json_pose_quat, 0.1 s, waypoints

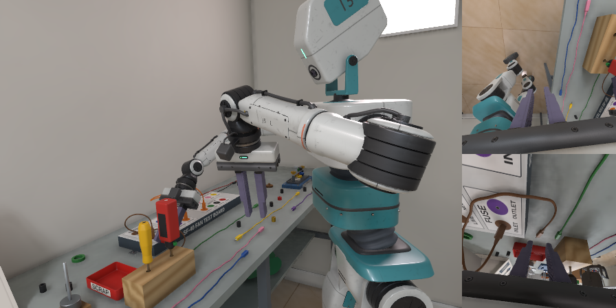R 620 -12 913, 35 61 -71, -87 49 0, 30. L 347 214 1069, -11 -27 -96, 93 -37 0, 24. Base. Camera 403 911 1324, -1 -99 -17, -100 2 -6
{"right": {"position": [0.620, -0.012, 0.913], "rotation": [0.330, -0.465, 0.798, 0.192], "gripper": 0.030}, "left": {"position": [0.347, 0.214, 1.069], "rotation": [0.083, 0.817, 0.557, -0.122], "gripper": 0.024}, "base": [0.000, 0.000, 0.000]}

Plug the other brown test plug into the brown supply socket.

{"right": {"position": [0.624, 0.000, 0.902], "rotation": [0.330, -0.465, 0.799, 0.192]}, "base": [0.000, 0.000, -0.001]}
